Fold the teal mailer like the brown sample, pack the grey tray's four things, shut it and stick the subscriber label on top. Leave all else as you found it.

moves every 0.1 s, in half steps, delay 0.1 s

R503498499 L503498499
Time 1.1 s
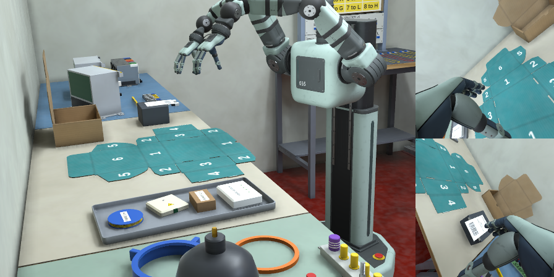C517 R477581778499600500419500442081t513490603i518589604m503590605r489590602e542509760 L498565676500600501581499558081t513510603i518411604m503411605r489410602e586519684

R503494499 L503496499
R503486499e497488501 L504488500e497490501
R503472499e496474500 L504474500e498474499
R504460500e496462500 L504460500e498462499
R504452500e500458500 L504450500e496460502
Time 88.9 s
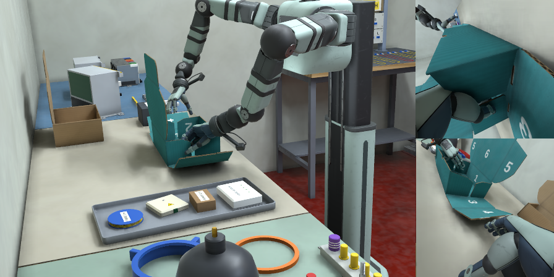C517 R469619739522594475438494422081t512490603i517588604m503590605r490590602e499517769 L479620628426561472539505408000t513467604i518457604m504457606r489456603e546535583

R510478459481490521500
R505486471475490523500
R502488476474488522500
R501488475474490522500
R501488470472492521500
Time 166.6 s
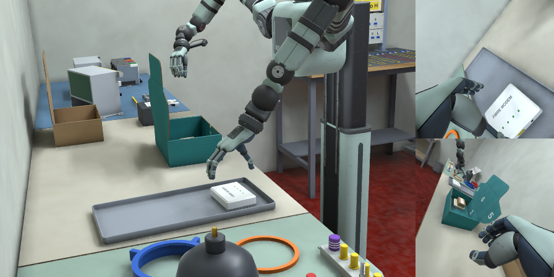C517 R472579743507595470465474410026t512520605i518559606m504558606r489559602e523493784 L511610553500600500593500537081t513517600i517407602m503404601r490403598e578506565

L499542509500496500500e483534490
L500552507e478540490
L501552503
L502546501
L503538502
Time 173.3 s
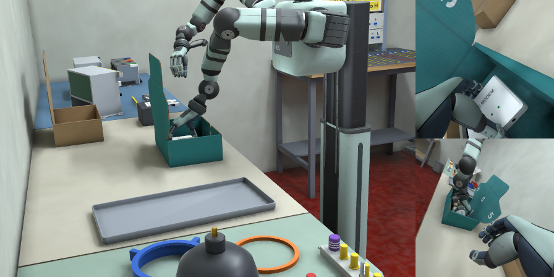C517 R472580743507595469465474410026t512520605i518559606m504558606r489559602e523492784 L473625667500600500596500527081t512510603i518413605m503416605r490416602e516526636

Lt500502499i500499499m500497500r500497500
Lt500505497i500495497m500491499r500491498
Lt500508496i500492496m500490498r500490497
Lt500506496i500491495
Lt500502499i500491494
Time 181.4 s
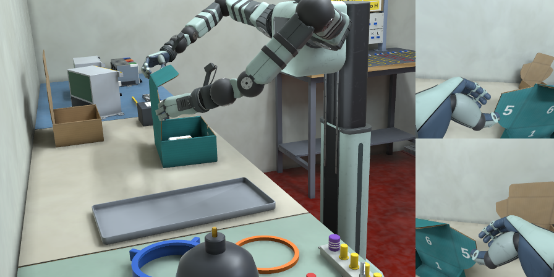C517 R448572706510554416402490482024t513522604i518558605m503559605r490559603e516519793 L471579596467544583593501537027t512480605i517441606m503441606r490441602e565517565

R485522489i500501500
Rm500499500
hold
hold
hold
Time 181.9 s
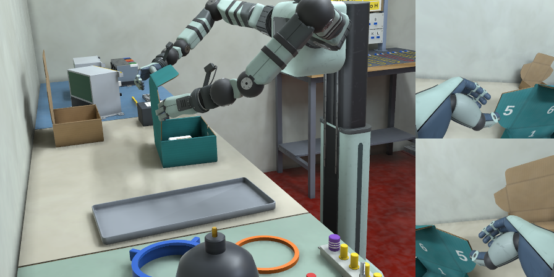C517 R443578704514544411401499484026t513520604i518559605m503559605r490559603e508523787 L472579596467544583593501537027t512480605i517441606m503441606r490441602e565517565

hold
L500500500
hold
hold
hold
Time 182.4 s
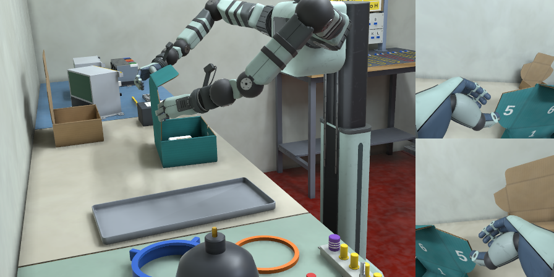C517 R442579703514544411401499484026t513520604i518559605m503559605r490559603e508523787 L471579596467544584593501537027t512480605i517441606m503441606r490441602e565517565

R502500501
R504500493500502500500 L492500502500504500500
R509498477500508500500 L472500509499510502500
R510498462500512500500 L460498521501512503500
R511498453 L470500536
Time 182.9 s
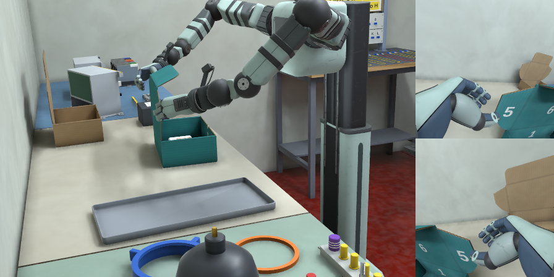C517 R443579700511544411401499487026t513520604i518559605m503559605r490559603e507522785 L467579597470544585595502532027t512480605i517441606m503441606r490441602e559519567

R512500459 L486500545500502500500
R510500478 L494498550
R506498494 L497496542
L499496525
hold
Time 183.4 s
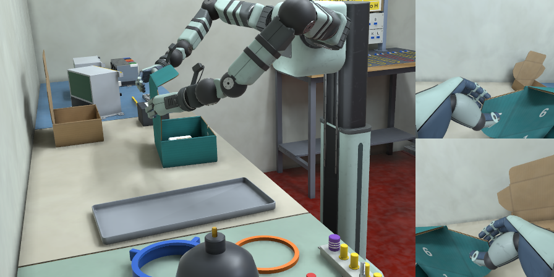C517 R445579694509544411401499489026t513520604i518559605m503559605r490559603e505521783 L463579608472544585595502530027t512480605i517441606m503441606r490441602e555518569

hold
Rt500502500i500498500m500497500r500496500 Lt500497500i500504500m500503500r500503500
Rt500504500i500495500m500495500r500494500 Lt500495500i500506500m500506500r500505500
Rm500495500 Lt500495500i500506500
Rt500504500i500495500m500495500r500494500 Lt500495500i500507500m500506500r500505500
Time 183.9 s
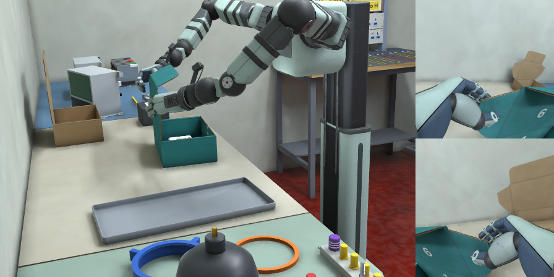C517 R444579693509544411401499489023t513521604i518557605m503556605r490556603e505521783 L463579608472544585595502531022t513478605i517444606m503443606r490443602e555518569

Rt500503500i500495500m500495500r500494500 Lt500496500i500506500m500506500r500505500
Rt500503500i500495500m500495500r500494500 Lt500496500i500507500m500506500r500505500
Rt500503500i500495500m500495500r500494499 Lt500495500i500507500m500506500r500505500
Rt500504500i500495500m500495500r500494499 Lt500495500i500507500m500506500r500505500
Rt500504500i500495500m500495500r500495500 Lt500495500m500506499r500505500
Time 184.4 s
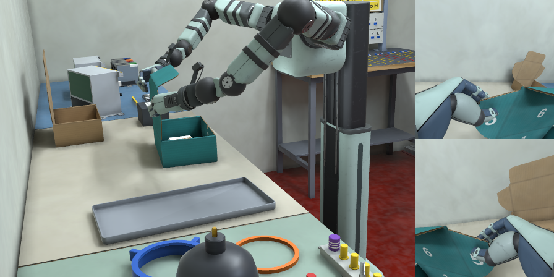C517 R444579694509544411401499489011t513526604i518550605m503549605r490547602e505521783 L463579608472544585595502531007t513472605i517453606m503452606r490450602e555518569

Rt500504500i500495500m500495500 Lt500495500r500505500
Ri500495500m500496500 Lt500498499i500503499m500501499r500506500
Rt500503499i500498499m500500499 Lt501493497i500505498m500501499r500507500
Rt500507498i499497498m500500499r500498499 Lt501489496i500507498m500502499r500504499
Rt501511496i499496497m500499498r500497499 Lt501486495m500503499
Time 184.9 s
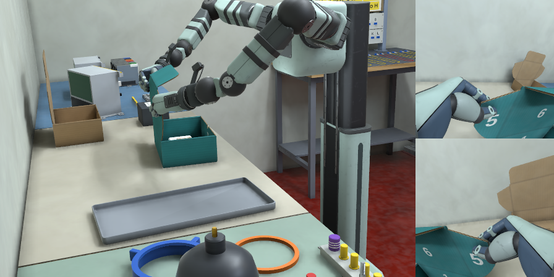C517 R444579694509544411401499489001t513529605i518543606m503544605r489543603e505521783 L463579608472544585595502531000t513470605i517459605m503457605r489458603e555518569

R506498501499506502500 L505500503502496501500m500503499r500502499
R517500503496518500500t501512496i500495497m500496499 L516500505503482502500
R529500503493528500500t501511497r501496498 L527500509505472503500t501488496
R536500502493534500500 L534500513507468504500
R536500498492534502500 L532502516507466504500r501504498
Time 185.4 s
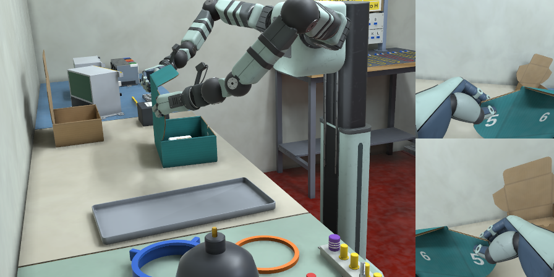C517 R447579694496541409400498504000t513531604i517542604m503543605r489543603e507524786 L466579609460541582590502543000t513469604i518458605m503457605r489457603e560517567

R534500494492534502500 L528502519509466505500
R534502490491532504500 L528502523508468507500
R534502485491532504500 L526504527508468507500
R533500482491532504500 L525504528507468508500
R532500481490530506500 L522504529505470507500
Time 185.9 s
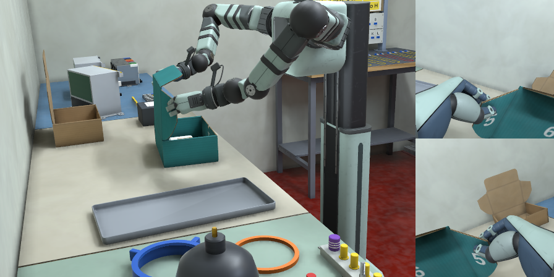C517 R454579694470535411405496531000t512531604i517542605m503543605r489542602e505529784 L472580612437535569575503566000t513469604i518458606m503457605r489458602e562521565

R530504480490526506500m501496498r501498499e459596435 L519506527505474507500i498508497r501501499
R526506476492518502500e482612451 L515504522506480506500
R519504479494514503500r500500501e511622474 L511504518504486505500
R514502487495512504500e535624488 L509504517502488504500r500499500
R515500481495508504500e551626488 L508504518501490505500
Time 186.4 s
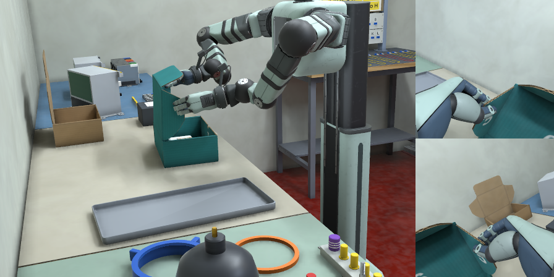C517 R460580689450528418414496551000t513531604i518543605m504542605r490541602e502559773 L476580617421528554557504582000t513469604i517457606m503458605r490459601e553534568

R514498483495508504500r500499499e568630482 L507504516501490505500e477552516
R509500496497514505500e581626475 L507506520502492504500e487564515
R509500496497514505500e582610462 L507508527504492505500e504590514
R511502497495514504500e576594452 L508508523502490504500e524614514
R510502494495514504500e569580445 L506506526502490504500e541630521
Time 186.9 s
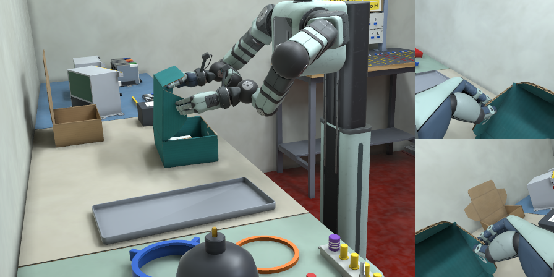C517 R462581688441525423420496560000t513531604i518544605m504543605r490541602e521589766 L477581620414523546548504588000t514469604i517456606m503456605r490458602e553554571

R510502494495514504500e560564440 L504506525501490505500e553636536
R509502492495516504500e555552437 L504506521500488507500t499489496m501505497e561640554
R512504486494518506500e558548427 L507506520502484508500e566642582
R514506483495520509500e560542424 L509508521502480508500e558630603
R517508482493522508500e561536419 L509510521502478508500e546610617
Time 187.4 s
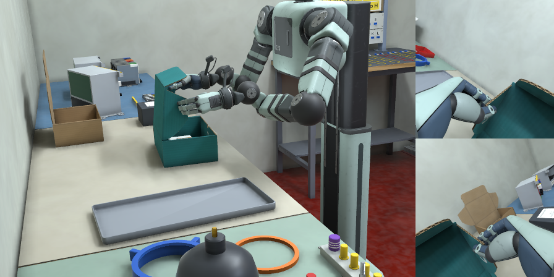C517 R464582687429519432430495572000t514531604i518544605m504543605r490541602e537603749 L478581623408518534536505593000t514468604i517455606m504456605r490458602e568589588

R516508480493524508500e563530412 L507512527504474509500e538592630
R519512479492524509500t499511496i500494498m500494497r500500501e565522420 L510516527503474511500e535570627
R525520485494514515500e560512463 L519524523499484513500t498490497e546542580
R529528494494504518500e555508504 L525532517497496517500e556520530
R529532498497496517500r500498499e550504525 L527536513497504517500e559510506
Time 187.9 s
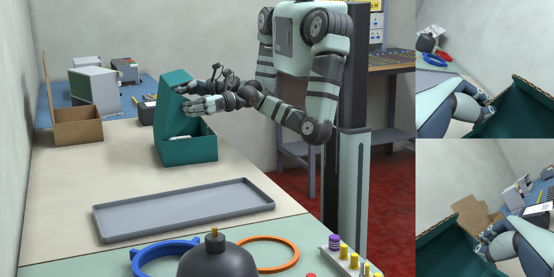C517 R469584684416508446445494584000t513531604i518545606m503544605r489542603e552608736 L482584627402508516516506598000t513469604i517455606m504456605r490458602e579604611

R525534501497494517500e547502530 L525538510495506516500e558506499
R523536504500490516500e540498539 L523540504492510514500e555500488
R519534504501488514500t500507498i499495499m500495498e524496542 L520538502494512510500
R509520501t500502500i500499500m500499500r501500500 L511526504497510505500
R502508497t500499500i500500499m500501500r500501500
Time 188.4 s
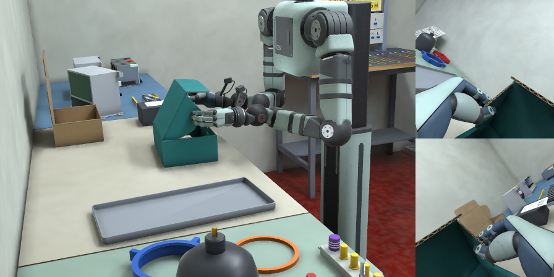C517 R475591686418496443443488581001t512531604i519545606m503544605r489542603e560607744 L488591627402496520520512597000t512469604i517456606m504456605r490457602e590604609

Ri500500499r500501500 L500508504498502499500
Rt501499499i500500499m500501499r500501500
Rt501499500i500501500m500501500r500502500
Rt501496500i500503500m500504500r500505500 Lt501489496m500505498
Rt500495500i500507499m500508500r500507500
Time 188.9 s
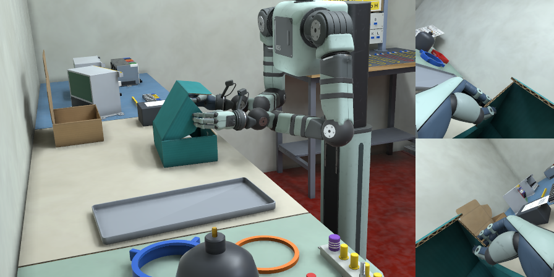C517 R475593686419496441442487580007t513528604i519548606m503547605r489545603e561607745 L488592627402495521520513597001t512469604i517456606m504456605r490457602e590604609

Rt500496500i499507499m501509500r500509500
Rt500499500i499506499m501507500r500506499
Rt500501500i498503500m500502500
Ri499499500m500499500
Rm500498500
Ri500497500m500498500
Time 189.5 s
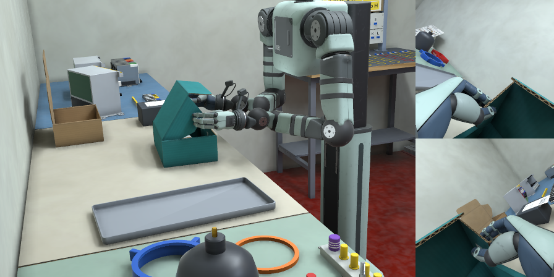C517 R475593685419496441442487580015t513526604i517554605m504554605r489553602e560607745 L488592627402495521520513597000t512469604i517456606m504456605r490458602e590604609

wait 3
R501500503
Lt502489497i500509497r500502499
R501500503
hold
hold
R538492518508486491500
R565484535515470481500
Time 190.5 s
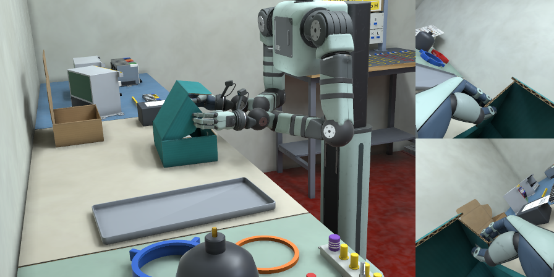C517 R475593686420496440441487580014t513526604i517553605m503553605r489553602e560607745 L488592627402495521520513597001t513469605i518456606m504457605r490458601e590604609

R531478543522462478500
R468478539523460481500
R432478542521462484500e378408639
R424478548520466486500t500499500i500502500m500502500r500502500e374366642
R429466551521468487500t500501499i500506500m500505500r500506500e399334631
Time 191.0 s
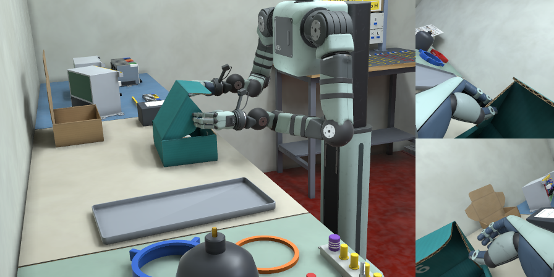C517 R474588695446522419416487553022t513518606i517553605m503553605r489553602e549594776 L488593628403495522521513597001t514471605i518457606m504457605r490459601e590604609

R447458539525466485500t499496499i500509500m500509500r500509500
R464452526527466486500t499491500i500511500m500511500r500511500
R477448508529470487500t500489500i500511500m500512500r500511500
R488446489530472488500t500488500i500511500m500511500r500511500e470400515
R496446479530472488500t500488500i500511500m500511500r500511500e467444497
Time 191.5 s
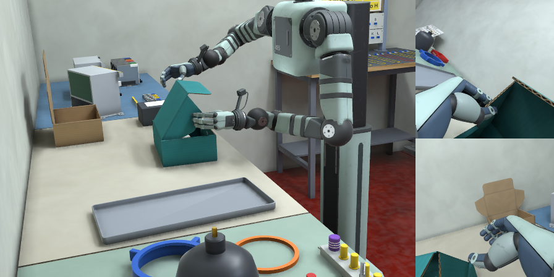C517 R463577702473546415404489525040t512514605i517566605m503566605r489566602e530551800 L488593628402495521521513597001t514470605i518457606m504457605r490459601e590604609

R509448468532472489500t500488500i500512500m500511500r500512500e452474479
R522448457533470487500t500488500i500512500m500512500r500511500
R535456448536468486500t500488500i500511500m500512500r500510500
R546468444541464485500t500488499i500511499m500512500r501509500
R550484434546458485500t500489497i500510497m500511498r500511498e394460399
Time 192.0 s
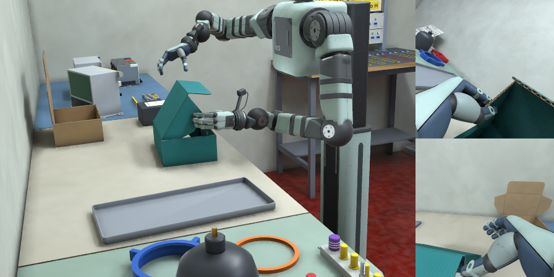C517 R470565691505572431400499492080t512493604i517586605m503586605r489584602e510544788 L488593628402495521520513597001t514470605i518457606m504457605r490459601e590604609

R536498422548456484500m500508498r500509498e399434384 Lt499488495i499508497m500503498
R521506408548456484500e411420370 Le502498497
R517510399547456483500e430412358
R519512395547456483500e452406347
R520512394546456485500e475404335
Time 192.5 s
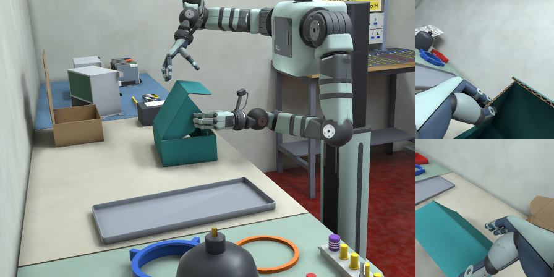C517 R477567671535589470411522461081t512486602i517589604m503593604r489593600e491528762 L488593628402495521521513597000t513470604i518457606m503458604r490459601e590604609

R517510411539462488500e497420346
R510504450522480494500e505456411
R505500487505494499500
hold
hold
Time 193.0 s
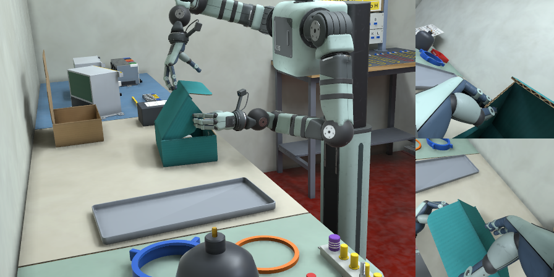C517 R480569657545589499423538449081t512486602i517589604m503593604r489593600e489512734 L488593627402495521521513597000t513470604i518458606m503458604r490459601e590604609

R502500501
hold
R504500498
hold
hold
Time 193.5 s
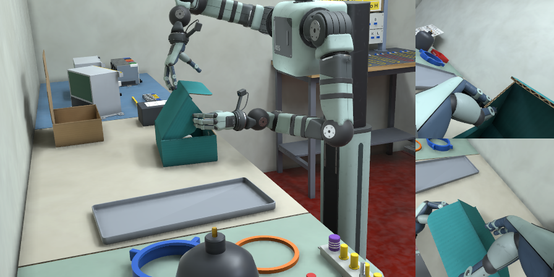C517 R480569657545589499423538449081t512486602i517589604m503593604r489593600e489513734 L488593627402495522521513597000t513470604i518457606m503458604r490459601e590604609

hold
R502518501500502500500e499502497 Lt500484495i499509497
R503538499501504498500e498506499 Lt502474488i498515493m501506497r500501499
R503550499e499504497 Lt504465481i498521489m501509495r501503499
R503546499501502498500e499504497 Lt503473487i498517492m500507496r500502499
R503528499500502500500e499502497 Lt500491497i499506498m499503499r500501500
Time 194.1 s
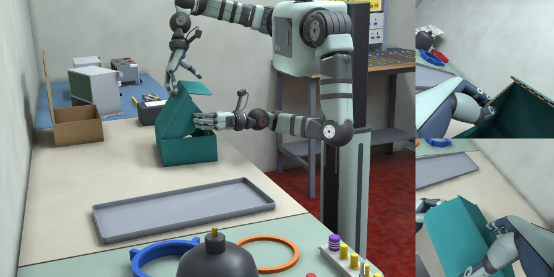C517 R480577657546589498422539451081t512486602i517589604m503593604r489593600e489513733 L488593627402495521521513597000t514468604i518457606m505457604r490460601e590604609

Lt499501500i499500500m499500500r500499500
Ri501504498 Lt500502500i499499500m500499500r500499500
Ri501505497 Lt500502500i499499500m500499500r500498500
Ri501505496 Lm500498500r500498500
Ri501505496 Lt500503500i500494501m500497500r500496500
